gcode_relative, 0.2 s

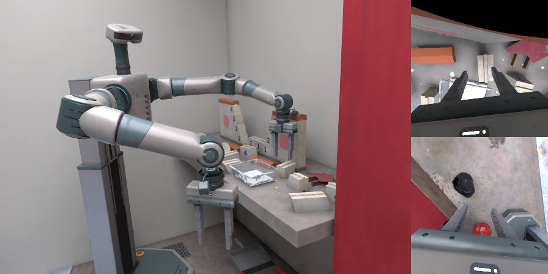R 541 -609 99, 0 0 -100, -98 18 0, 67. L 756 133 101, -1 0 -100, 81 -58 -1, 68. Base. Camera 687 -1363 592, -19 95 -25, 98 18 -6

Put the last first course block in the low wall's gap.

T1 G91 G1 X0.1 Y-0.3 Z-0.2
T2 G91 G1 X3.5 Y-4.9 Z-0.8 A0.0 B0.0 C-0.9 S68.3
